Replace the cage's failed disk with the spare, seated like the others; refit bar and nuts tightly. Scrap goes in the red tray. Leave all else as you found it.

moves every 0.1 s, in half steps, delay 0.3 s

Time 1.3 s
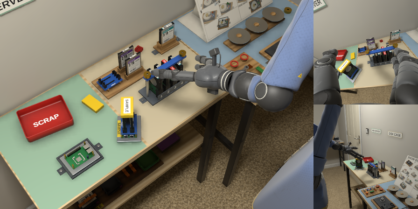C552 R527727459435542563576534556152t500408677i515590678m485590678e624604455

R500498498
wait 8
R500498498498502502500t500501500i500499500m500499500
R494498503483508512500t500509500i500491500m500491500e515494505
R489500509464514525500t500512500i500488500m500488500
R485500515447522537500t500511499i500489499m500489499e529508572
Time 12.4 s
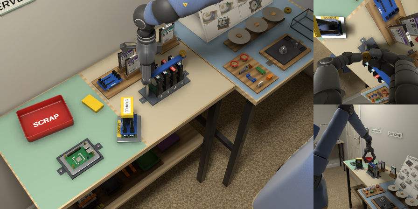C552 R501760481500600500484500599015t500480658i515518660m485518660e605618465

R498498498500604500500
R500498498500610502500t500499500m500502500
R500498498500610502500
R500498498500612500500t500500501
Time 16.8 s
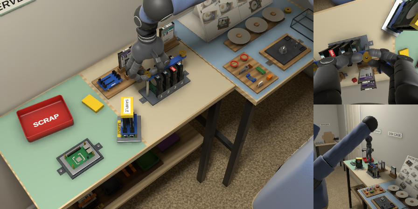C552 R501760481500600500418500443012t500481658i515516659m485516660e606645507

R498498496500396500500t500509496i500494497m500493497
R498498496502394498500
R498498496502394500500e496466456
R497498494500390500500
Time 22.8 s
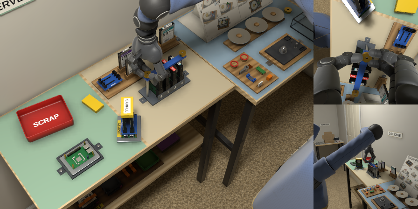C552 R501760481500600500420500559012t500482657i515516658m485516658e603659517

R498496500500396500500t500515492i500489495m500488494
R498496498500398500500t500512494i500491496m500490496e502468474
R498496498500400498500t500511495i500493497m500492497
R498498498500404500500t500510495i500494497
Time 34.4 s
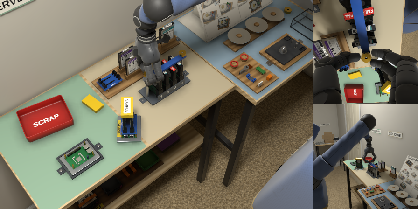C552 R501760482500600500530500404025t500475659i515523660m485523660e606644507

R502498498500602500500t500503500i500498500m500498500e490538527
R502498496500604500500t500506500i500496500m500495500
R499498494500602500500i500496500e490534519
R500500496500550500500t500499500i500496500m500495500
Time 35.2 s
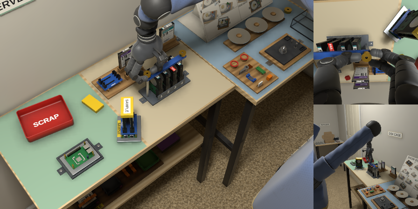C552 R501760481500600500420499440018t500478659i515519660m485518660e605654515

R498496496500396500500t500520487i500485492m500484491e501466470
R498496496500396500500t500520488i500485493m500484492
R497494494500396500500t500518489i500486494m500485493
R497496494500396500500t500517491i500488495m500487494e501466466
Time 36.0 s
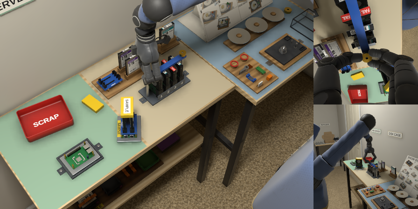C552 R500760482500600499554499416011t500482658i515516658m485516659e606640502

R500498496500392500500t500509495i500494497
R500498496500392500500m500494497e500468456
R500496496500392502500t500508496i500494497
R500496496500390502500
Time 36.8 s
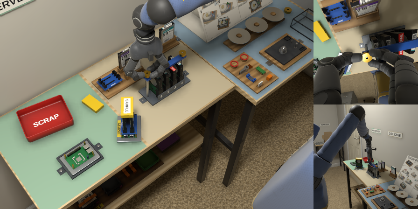C552 R500760481500600500582500557013t500481658i515517659m485516659e607625483

R500492500500386500500
R500494500500386500500t500510495i500492496m500491496
R500494500500412500500t500511495
R500496500500454500500
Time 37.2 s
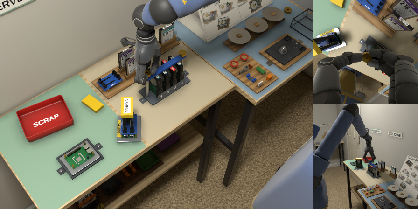C552 R501759480501600500513500599012t500481658i515517659m485516659e606619470

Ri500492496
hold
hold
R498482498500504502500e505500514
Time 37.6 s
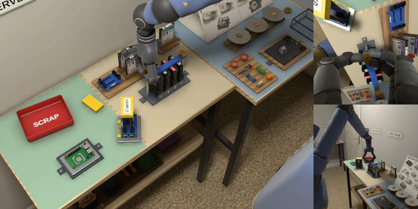C552 R501759480501600500462500593012t500481658i515516659m485516659e605618464

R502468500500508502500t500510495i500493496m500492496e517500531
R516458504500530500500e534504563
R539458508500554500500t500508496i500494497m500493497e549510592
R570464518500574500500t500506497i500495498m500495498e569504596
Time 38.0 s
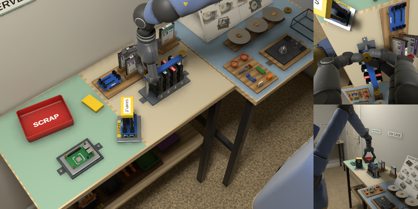C552 R501757481500600500463500593012t500481658i515517659m485516659e607617466

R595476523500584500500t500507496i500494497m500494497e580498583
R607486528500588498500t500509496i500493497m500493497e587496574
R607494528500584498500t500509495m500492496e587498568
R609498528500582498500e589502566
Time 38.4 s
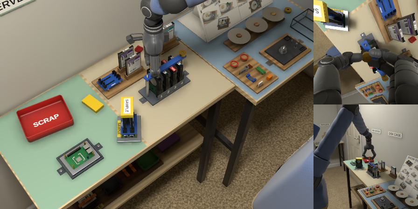C552 R511750484499600500504500600012t500481658i515517659m485516659e622617485

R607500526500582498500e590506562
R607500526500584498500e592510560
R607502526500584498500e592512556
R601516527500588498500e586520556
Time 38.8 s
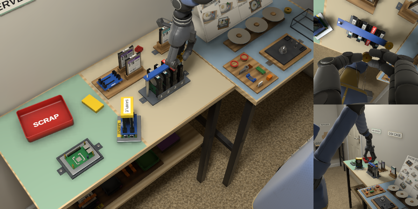C552 R534749490499600500561500580012t500481658i515517659m485516659e643617499

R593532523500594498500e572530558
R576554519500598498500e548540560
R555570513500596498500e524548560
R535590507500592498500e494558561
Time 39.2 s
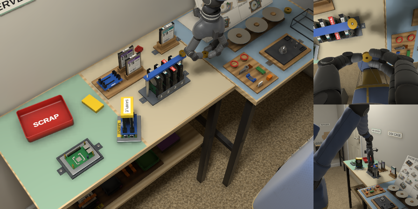C552 R556751496499600500596501528012t500481658i515517659m485516659e662621511

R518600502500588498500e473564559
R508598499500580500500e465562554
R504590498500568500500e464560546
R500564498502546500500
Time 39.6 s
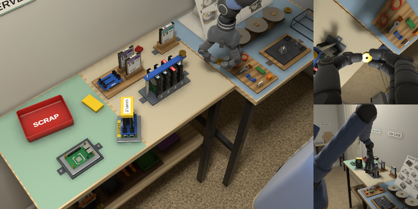C552 R566768500500600500592500460012t500481658i515517659m485516659e662632523

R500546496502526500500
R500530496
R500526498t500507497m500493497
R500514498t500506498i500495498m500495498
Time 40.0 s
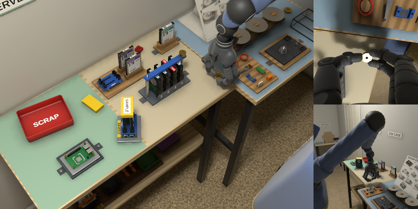C552 R567785500500600500566500425012t500481658i515517659m485516659e655642530

hold
hold
Rt500506497
Rt500505497i500496498m500496498
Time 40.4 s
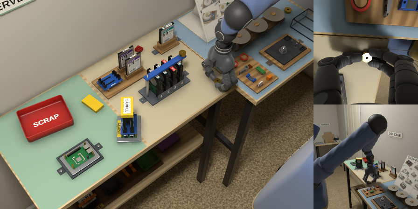C552 R567790500500600500565500424013t500481658i515517659m485516659e654644532

Rt500502499i500499499m500499499
Rt500499500i500501500m500501500
Rt500498500i500502500m500502500
Rt500497500i500503500m500503500
Ri500502500m500502500
hold
Rm500501500
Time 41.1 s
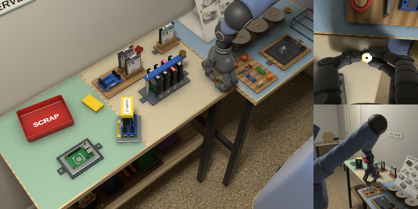C552 R567790500500600500565500424017t500479659i515519659m485518659e654644532

hold
hold
Ri500501501m500501501
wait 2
R500474498500508500500t500496500i500505500m500505500
R500448498500522500500e527478489
R500424496500550500500e537470484
R500414496500576500500e541470484
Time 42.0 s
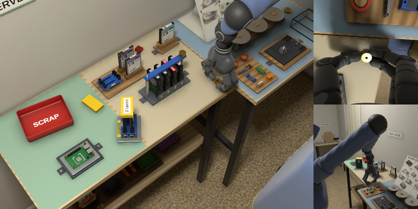C552 R567790500500600500564500423021t500477659i515521660m485521660e655643532

R500408498500590500500e541472486
R498408498500592500500e537476486
R494412499500594500500e531480487
R490420499500592500500e519484486
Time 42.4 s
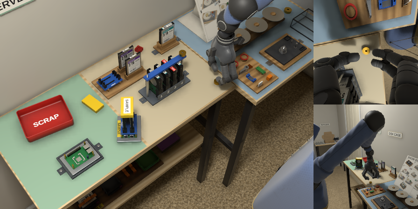C552 R567774500500600500528500404029t500473659i515525660m485526660e663637528

R480428502500592500500e507486489
R470434503500594500500e493490491
R462448506498594498500e479498494
R453456508500594500500e468504497
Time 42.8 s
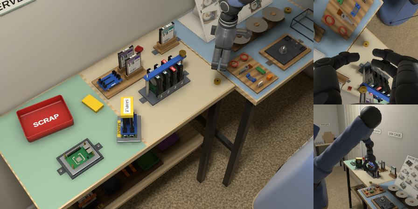C552 R566756500499600500461500408029t500473659i515525660m485526660e668632525

R443466511500596500500e456508500
R435474512500592500500e446512501
R425486513500592500500e434520504
R421494515502594500500e426526505
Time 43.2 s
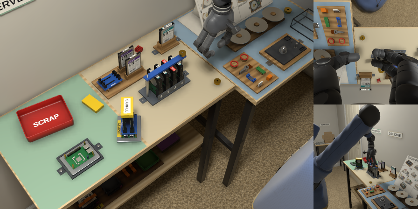C552 R557745502500600500411500454029t500473659i515525660m485526660e662632523

R423504515502592502500e428530507
R435512512502584502500e439534510
R457518508500566502500e457532514
R476518502500546502500
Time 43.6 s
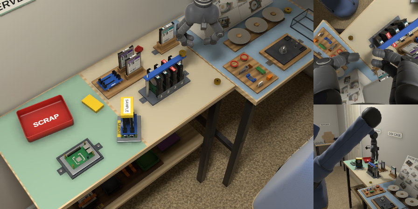C552 R541743506501600500402501521030t500473659i515525660m485526660e647636523

R492510499502524502500
hold
R500498496
hold
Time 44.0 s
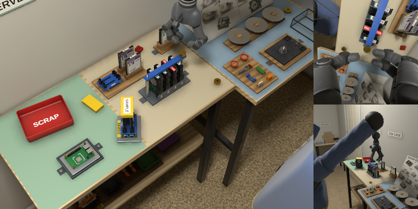C552 R533747508500600499420501561030t500473659i515525660m485526660e640641525

R500498498500500500500
R500498498
hold
hold
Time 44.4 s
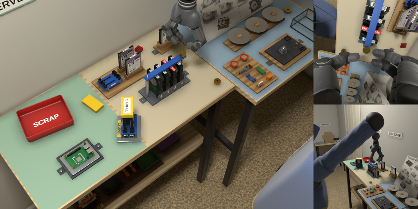C552 R533747507500600500421500562030t500473659i515525660m485526660e640641525

R500518498500506500500
R498538498500512500500
R498546498500510500500
R500538498500506500500
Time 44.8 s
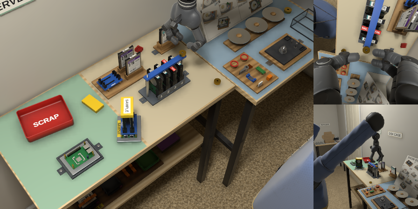C552 R533748507500600500422500563030t500473659i515525660m485526660e640642526

R502530496e495518511
R500526496
R498514496
R500504498
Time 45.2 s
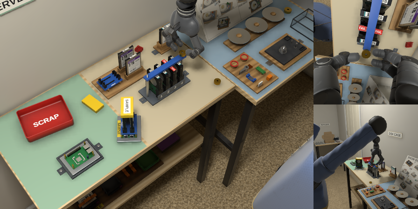C552 R533758508500600500426500567030t500473659i515525660m485526660e638647530

hold
Rt500506500i500496500m500496500
Rt500507500i500489500m500488500
Rm500489500
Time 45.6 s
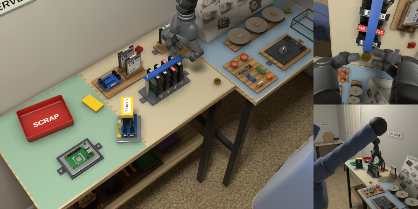C552 R533760508500600500426500567030t500473659i515525660m485526660e638648530

Rt500499500i500495500m500495500
Rt500502498i500497498m500497498
Rt500513492i500490494m500490494
Rt500522486i500482489m500482489
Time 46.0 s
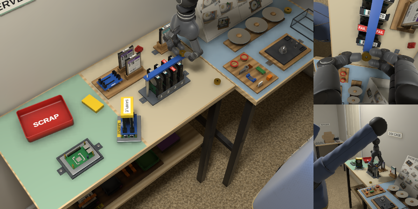C552 R533760508500600500426500567017t500478659i515518661m485517661e638648530

Rt500523485i500480488m500480488
Rt500525485i500478487m500477487
hold
Rm500477486
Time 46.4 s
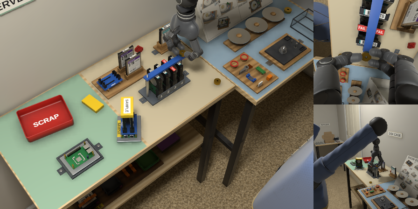C552 R533760508500600500426500567014t500480658i515518660m485518661e638648530

Rt500523485m500477486
Rt500522486i500478487m500478487
R500498498500492500500t500521487i500479488m500479488
R500498498500458500500t500520487i500480488
R500498498500422500500t500520488m500480488e498480484
R500498498500402498500t500519488i500481489
R500498498502398498500e498474478
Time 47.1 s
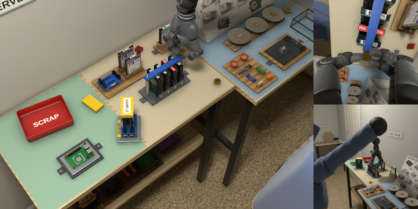C552 R533760508500600500418500557014t500480658i515518661m485517661e638648530

R500498498500398500500e500474478
R500498498500398500500
R500498500500398500500e496476476
R500498498502396500500
